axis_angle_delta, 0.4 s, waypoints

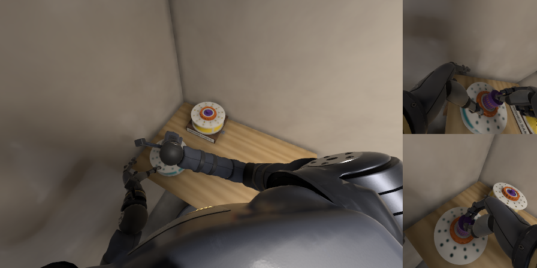R 443 32 158, 18 33 -93, 89 -46 1, 15, tips 15 33 124, 23 63 125, 7 63 124, -10 43 56, -22 42 51. L 378 127 173, 65 -53 -54, -60 -80 7, 96, tips 15 12 123, 24 -106 124, 6 -106 125, -10 -40 66, -21 -39 59. Base. Head -20 57. Camera 115 -24 715, 51 -19 -84, -34 -94 0

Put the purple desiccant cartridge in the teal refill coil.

right position: 0.0 0.0 -1.1; gripper: 0.0; thumb: 0.1 1.3 -0.5; index: -0.1 -0.9 -0.3; middle: 0.0 -0.6 -0.2; ring: 0.0 -0.1 0.0; little: 0.1 -0.1 0.1
left position: 0.0 0.0 0.1; thumb: 0.0 0.0 0.0; index: 0.0 0.1 0.0; middle: 0.0 0.0 0.0; ring: 0.0 0.0 0.0; little: 0.0 0.0 0.0
base: 0.0 0.0 0.0
head: 0.4 -0.1
